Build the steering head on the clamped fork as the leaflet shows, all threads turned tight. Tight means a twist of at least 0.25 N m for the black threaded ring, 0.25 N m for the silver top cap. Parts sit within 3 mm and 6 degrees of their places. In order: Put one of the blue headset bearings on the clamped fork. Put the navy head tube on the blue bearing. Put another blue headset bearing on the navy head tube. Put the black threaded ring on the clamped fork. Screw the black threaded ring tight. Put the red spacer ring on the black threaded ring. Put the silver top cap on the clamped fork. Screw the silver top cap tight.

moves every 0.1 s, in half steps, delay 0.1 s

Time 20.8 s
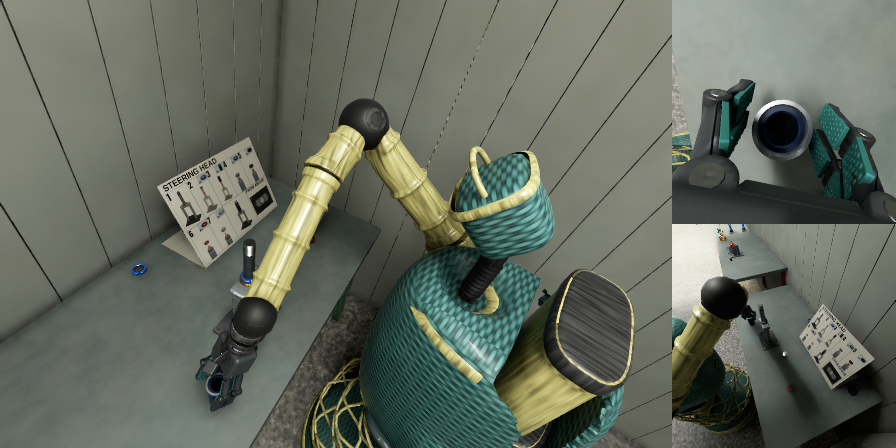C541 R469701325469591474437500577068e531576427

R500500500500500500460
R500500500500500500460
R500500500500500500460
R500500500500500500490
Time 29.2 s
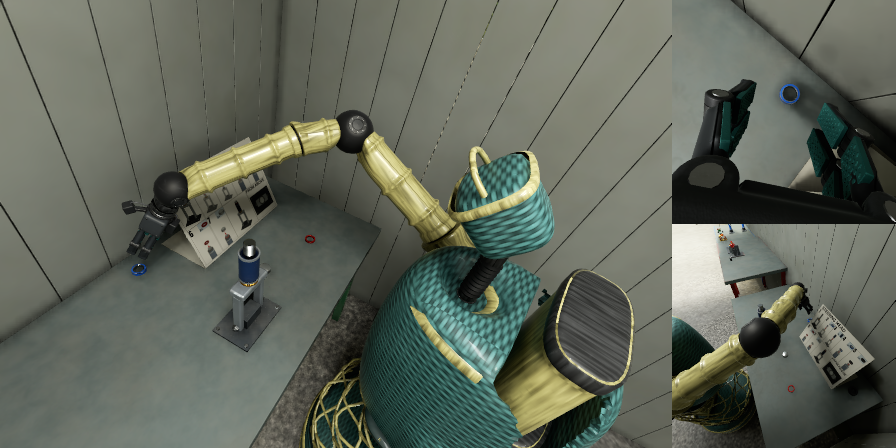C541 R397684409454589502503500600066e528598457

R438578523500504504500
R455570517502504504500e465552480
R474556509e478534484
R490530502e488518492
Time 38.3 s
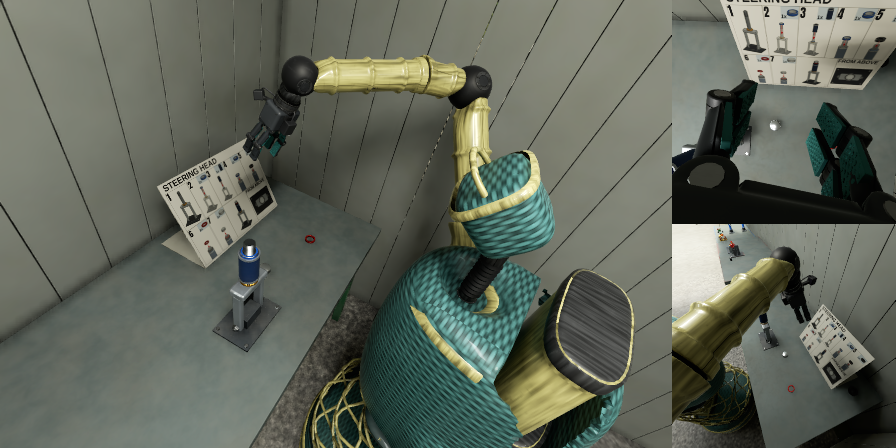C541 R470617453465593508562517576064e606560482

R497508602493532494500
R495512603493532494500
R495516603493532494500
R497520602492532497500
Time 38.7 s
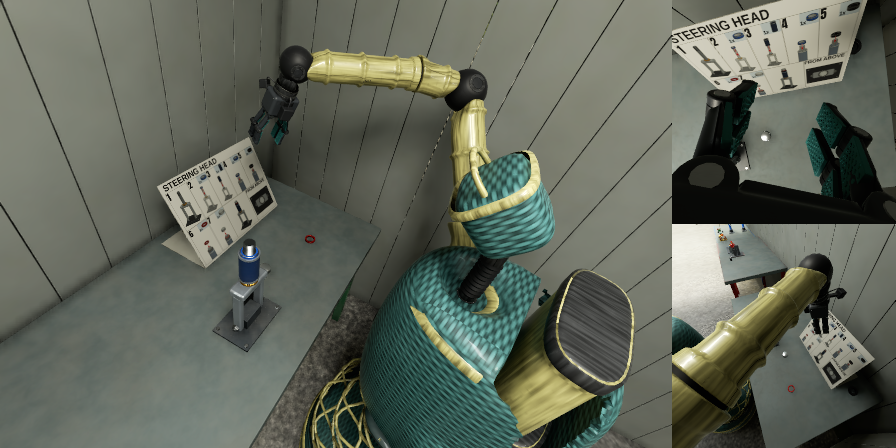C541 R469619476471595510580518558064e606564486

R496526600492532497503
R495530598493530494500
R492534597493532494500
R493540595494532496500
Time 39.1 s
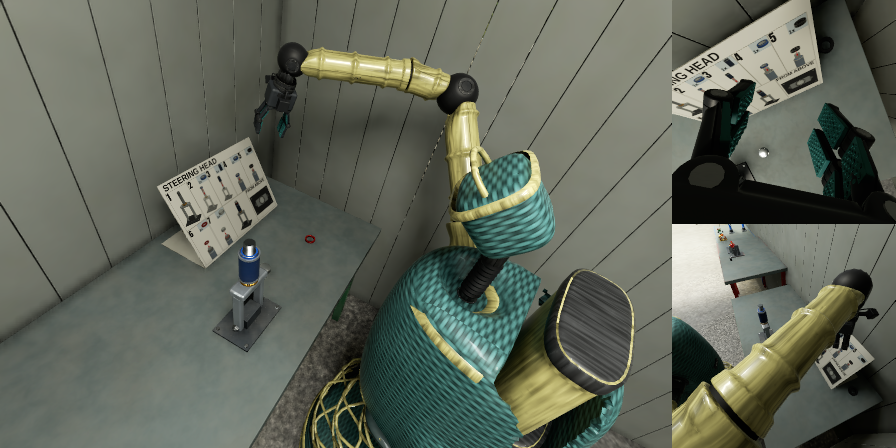C541 R468624499476597510592519536067e602569490

R496544591494532496500
R495552589491532495500
R493560584491532495500
R495568579494530496500
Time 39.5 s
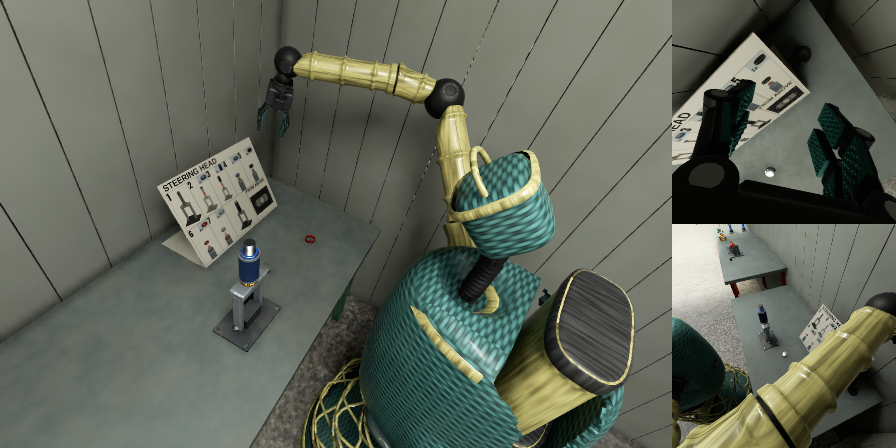C541 R466634520483598509598517511067e596575494

R497572573494530496503
R495580563494532496500
R494588555493532494500
R494592546491530495500
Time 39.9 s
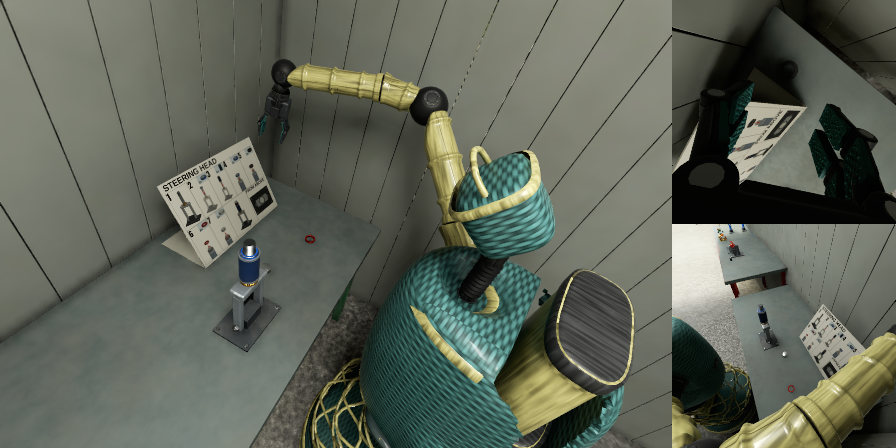C541 R465650536488599506598513486070e588584498

R495594537492532497500
R498598529494532496500
R495602519494532496500
R496602511491532495500
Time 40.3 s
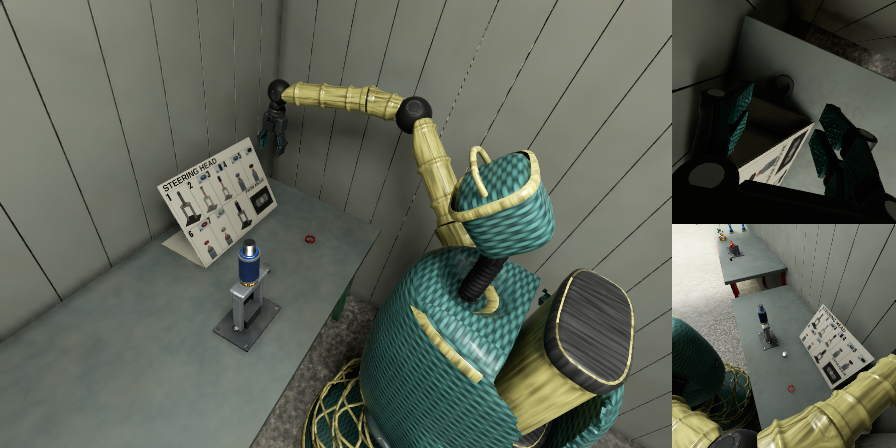C541 R464671545493600502592508462070e580595502

R495604504491530495503e468542507
R497602497494528496500
R497594493494526496500
R498578490495516498500
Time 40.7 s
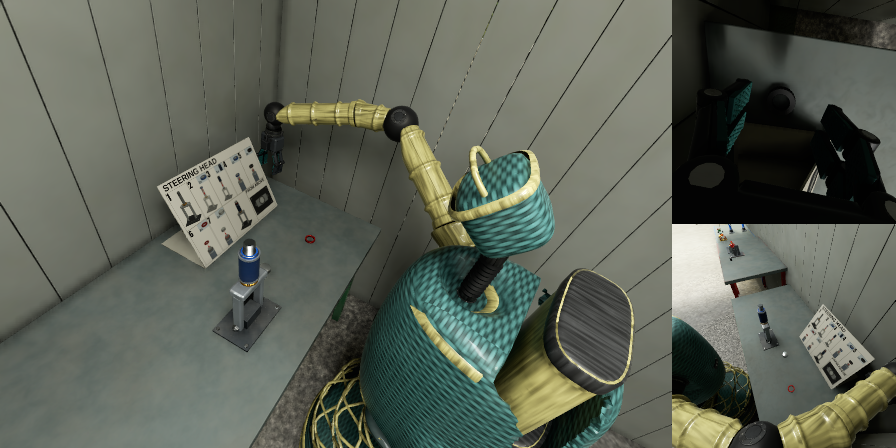C541 R463695546496600497581501442073e573604504

R499562492498506501500
R499532494
hold
hold
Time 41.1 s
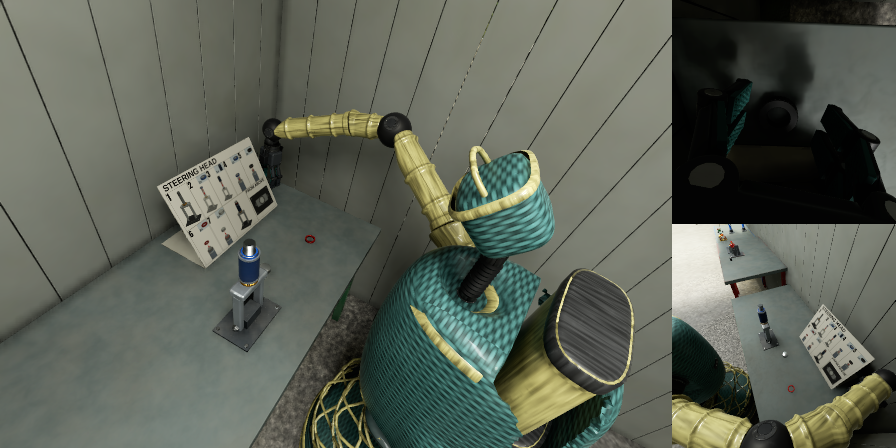C541 R463708545497600495576499435073e571610506

hold
hold
hold
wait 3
R497510497502502499492
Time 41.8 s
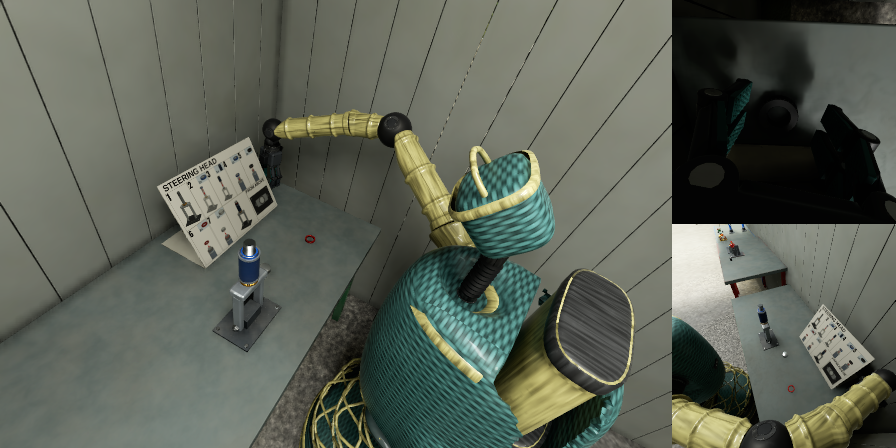C541 R463708545497600495577500436073e571610506

R494522496502502499490
R494528496
R497524499
R500522500
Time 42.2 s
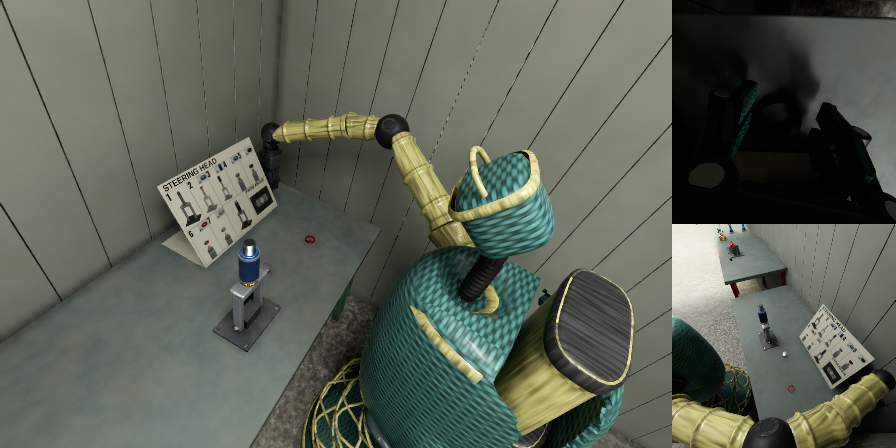C541 R462713544497600496576500435063e569612506

R499520498
R499512498
hold
hold
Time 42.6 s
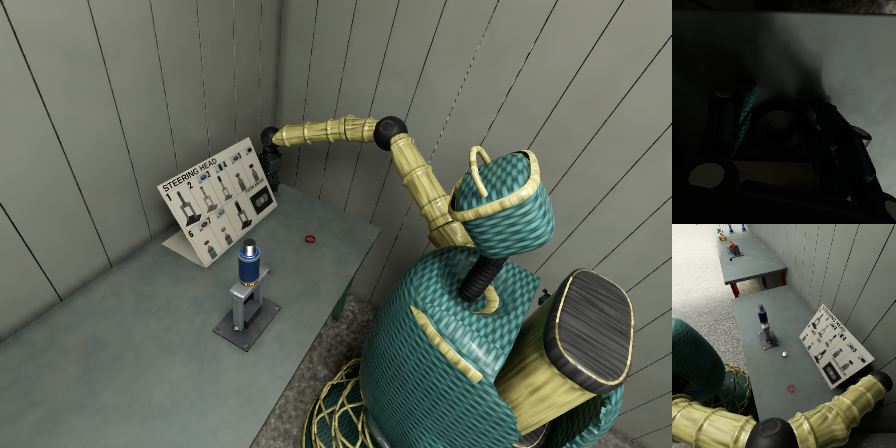C541 R462716544497600496576500435063e569614506

R500498500500500500460
R500498500500500500460
R500498500500500500460
R500500500500500500490
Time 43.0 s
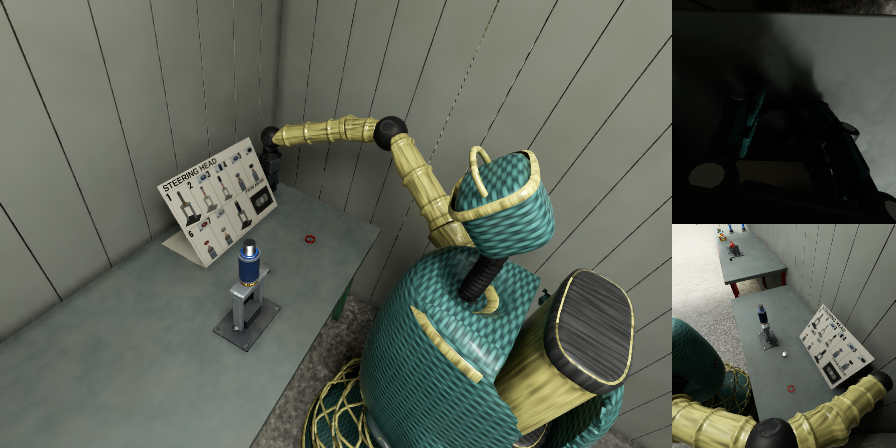C541 R462716544497600496576500435047e569614506

R500496500500500500490
R501470502500492500490
R502442505502484499500
R503416507502478499500
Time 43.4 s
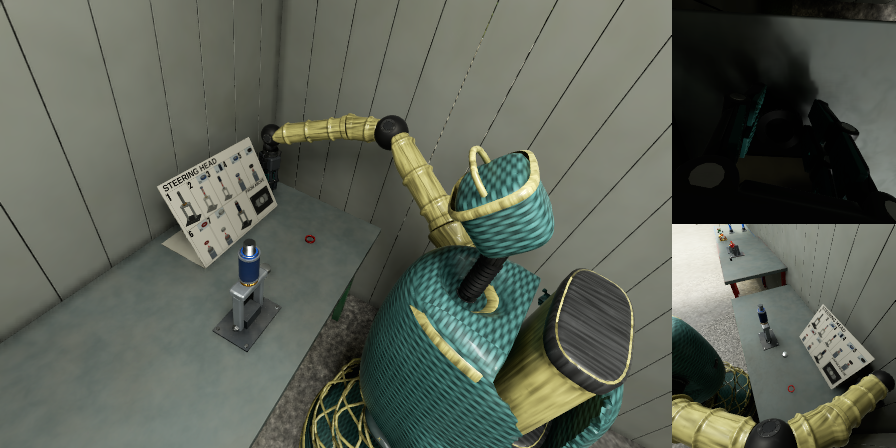C541 R462712545497600496579500438047e569613506

R504404505500472500500
R503398503500470500500
R504396500500470500500
R503394492499470498500
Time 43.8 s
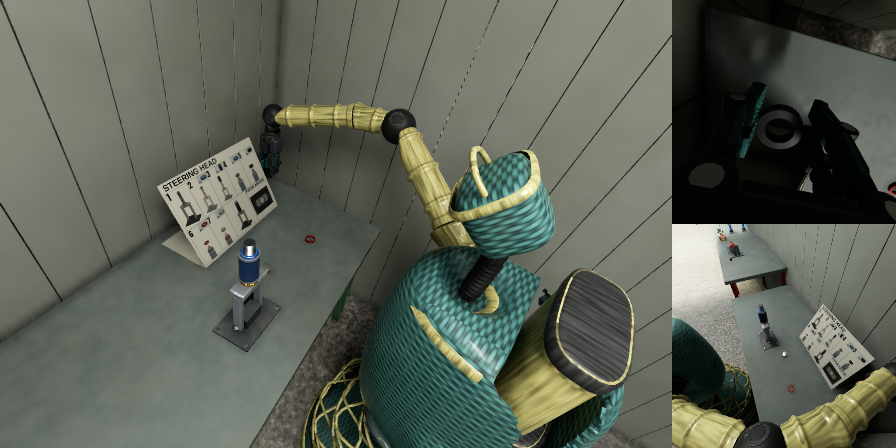C541 R463691546498600496590500456047e573606505

R503396488499470498500
R503398481500470500500
R505400476500470500500e509460481
R503400468500470500500e508458479
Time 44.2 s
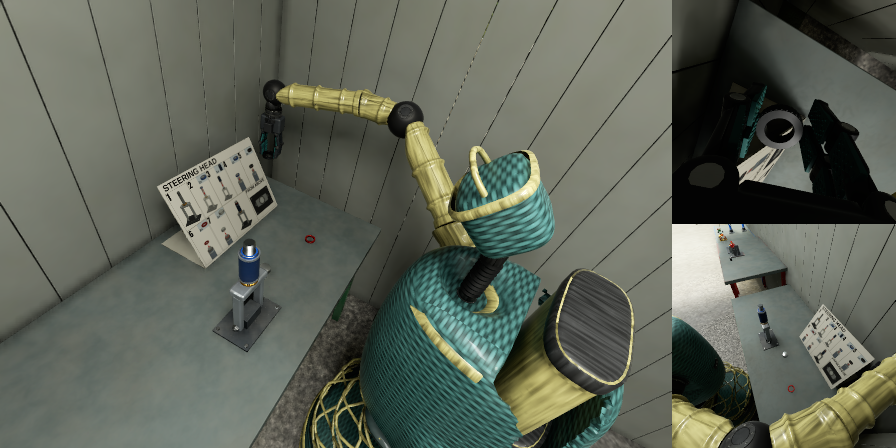C541 R464668543499600496598500478047e576598502

R503404462500470500500e508460479
R504406455499470498500
R505410447499470498500
R503414437500468500500
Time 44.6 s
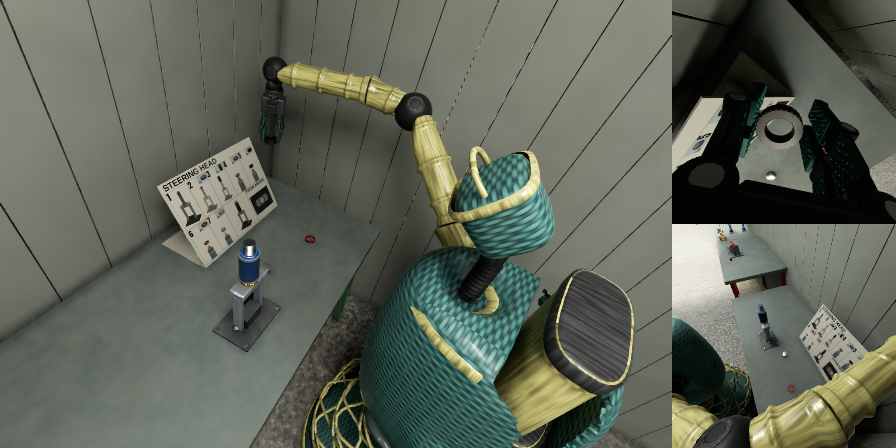C541 R465647534500600496600500501047e579589498

R504422430500468500500
R505426426500470500500
R505434421497470499500
R503440416497470499500
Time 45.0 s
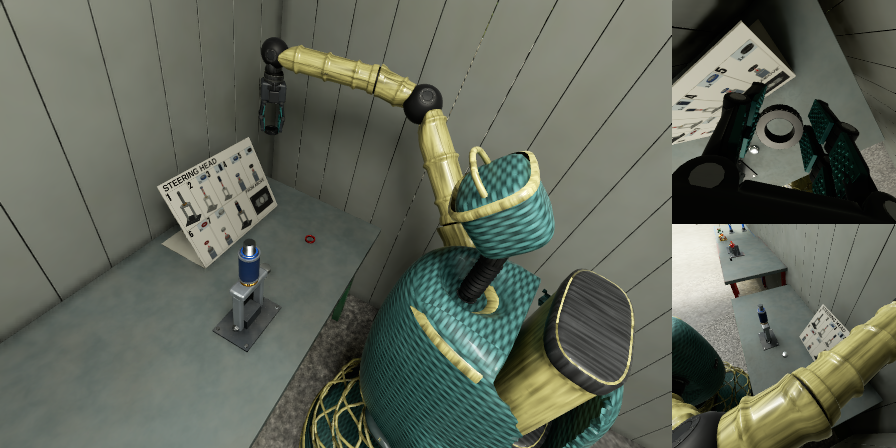C541 R466630519501600496597500524047e582581493

R503446411500470500500
R503452407500470500500
R504456404499470498500
R503464403499470498500
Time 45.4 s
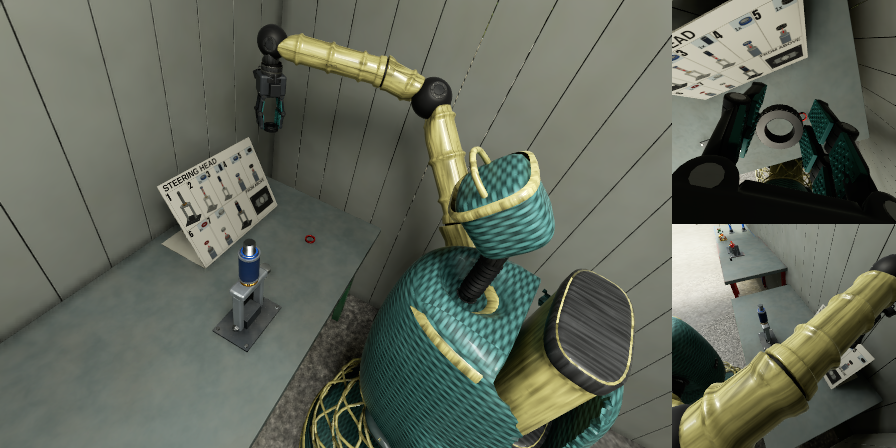C541 R467619499502600497589500546047e585574488

R503470398498470501500
R503476398498470501500
R503478398500470500500
R503484396499470498500
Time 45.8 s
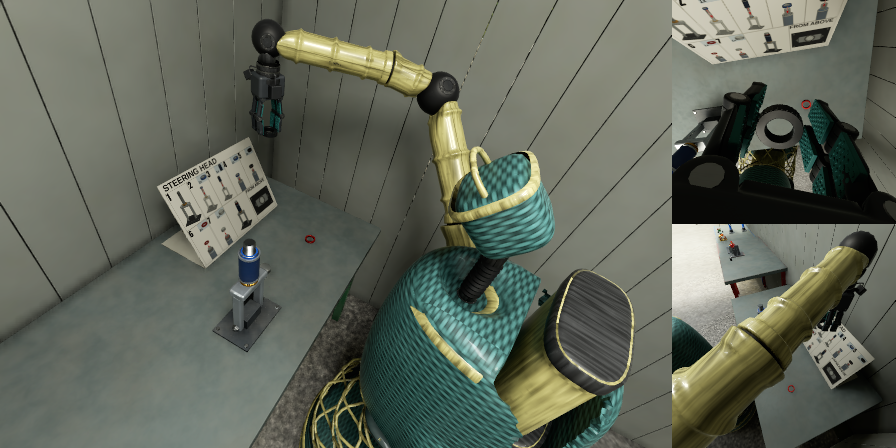C541 R468613477503600497576500565047e587568483

R503488396497468499500
R503492398498470501500
R503496396498470501500
R502500394499470498500
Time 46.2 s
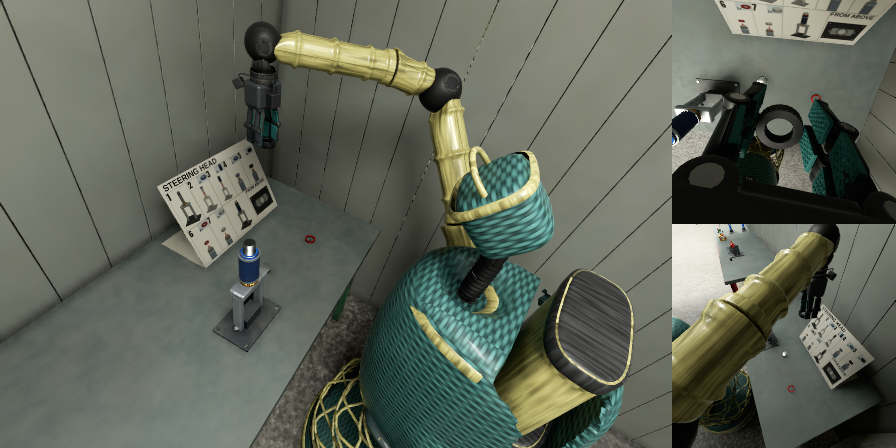C541 R469611454504600498558500581047e586564478

R501504397499470498500
R503508398500470500500
R503510398498470501500
R503514398498470501500
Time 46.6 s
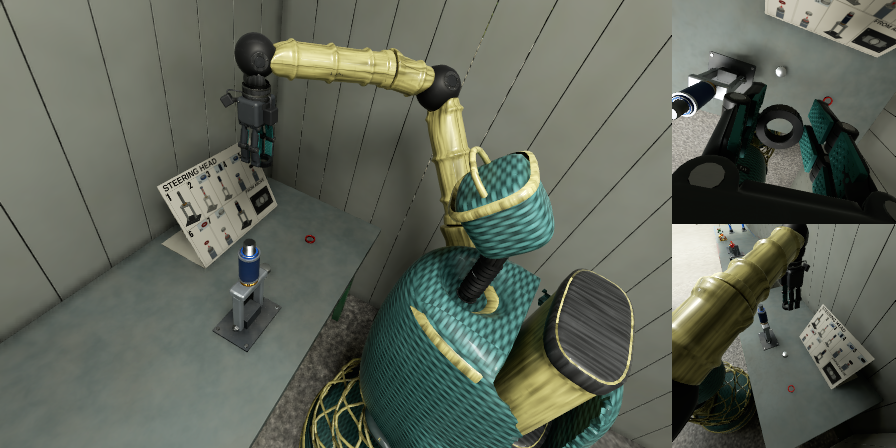C541 R470612431505600499538499593047e582562473

R502518399498470501500
R501520397499470498500
R502524399499470498500
R502530399498470501500
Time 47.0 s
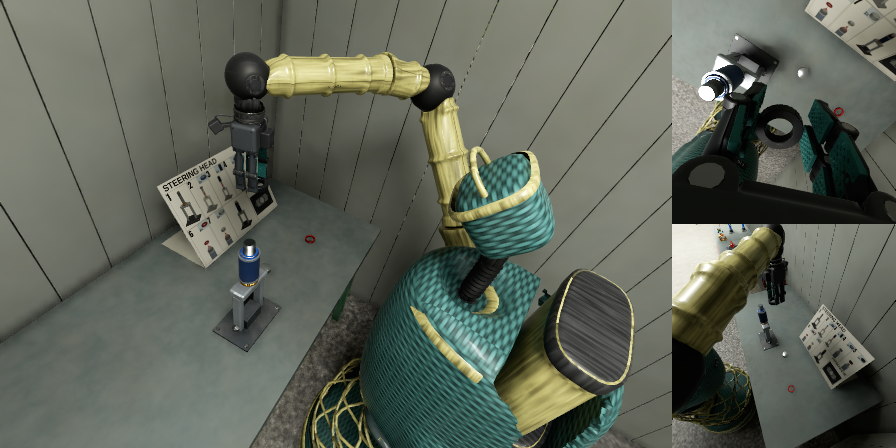C541 R471616409505600500515499599047e575561467

R503534403498470501500
R502540410500472500500
R501546417500476500500
R500546439498486501500
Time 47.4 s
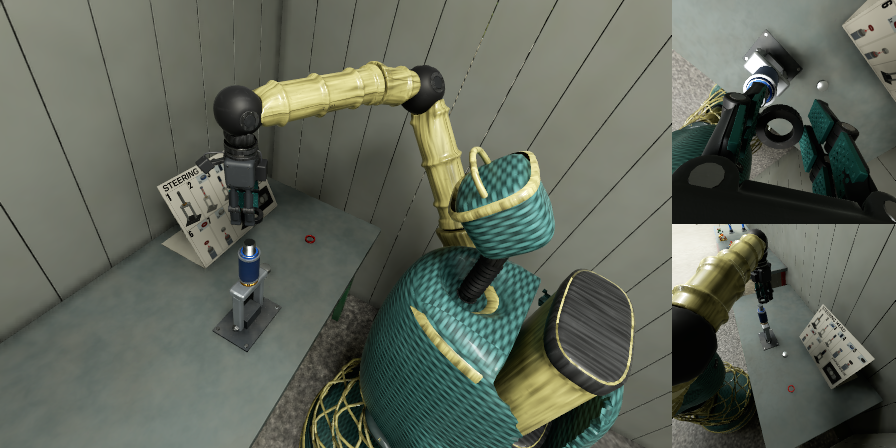C541 R471625388505600502493499600047e567561460

R501540467
R501524488
hold
R500500500
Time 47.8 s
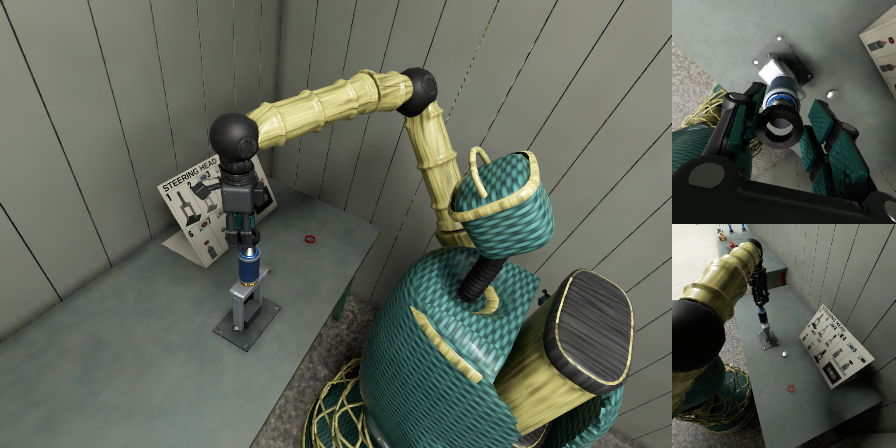C541 R471632381505600501489500599047e562562457

hold
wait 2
R501506502
R501514502
R500518500
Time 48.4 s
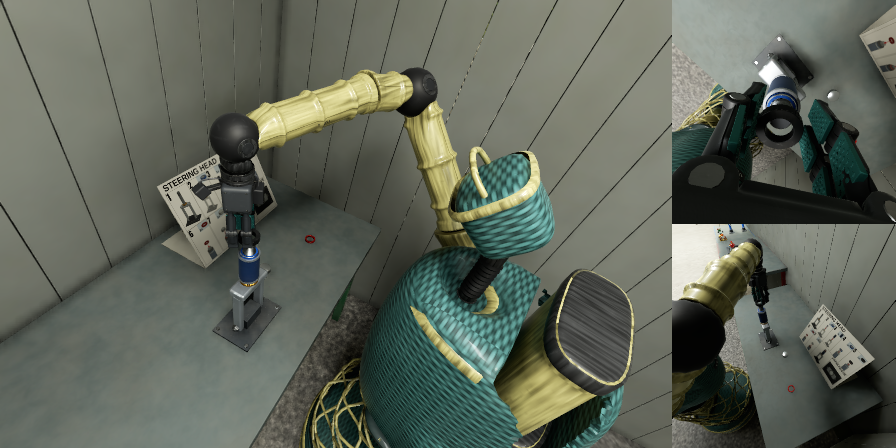C541 R472632381505600501490500599047e562563457

R500518500
R500518500
R500518500
R500520500
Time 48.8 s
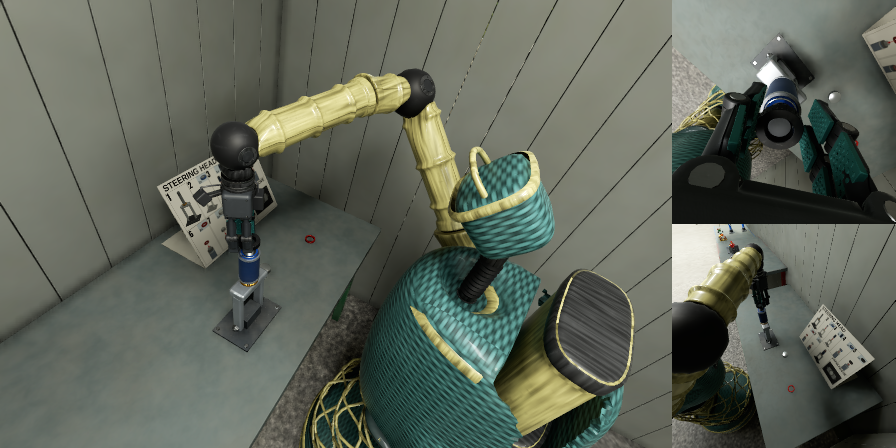C541 R472636381505600501490500599047e561564458

R500520500
R500520500
R500518500
R500510500
